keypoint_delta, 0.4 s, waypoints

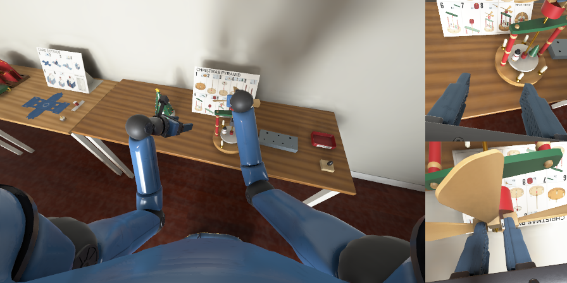R 113 501 594, 7 63 77, -100 1 9, 23. L -126 504 456, 41 64 65, 85 0 -53, 65. Base. Head 3 54. Camera 826, 0 81 58, 100 0 0

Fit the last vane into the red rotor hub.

R500493501500502498500502498 L500499501500501499500501499 B500500500 E498500
